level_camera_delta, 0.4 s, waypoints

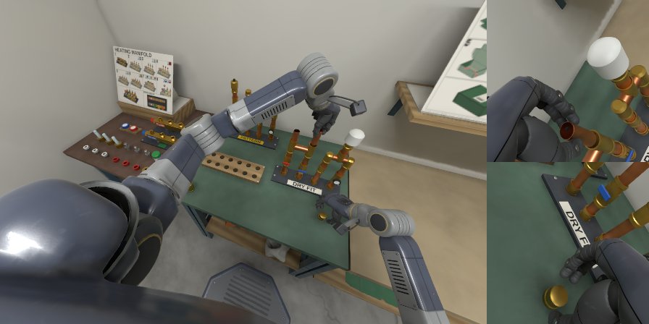R 312 610 240, 0 100 0, -27 0 96, 43, tips 15 18 124, 24 76 126, 7 76 125, -10 41 66, -21 39 60. L 254 359 424, 0 100 2, -79 1 -61, 15, tips 15 -32 124, 24 -61 125, 6 -61 126, -10 -43 56, -22 -42 51. Base. Head 22 51. Camera 1445, 0 77 63, 100 0 0

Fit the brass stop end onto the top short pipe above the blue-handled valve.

R500508500501502500499t499501500i500499499m500499500r500500499l500499499 L500510500498500500485t501488497i499506498m500507497r500501501l500500500 B500500500
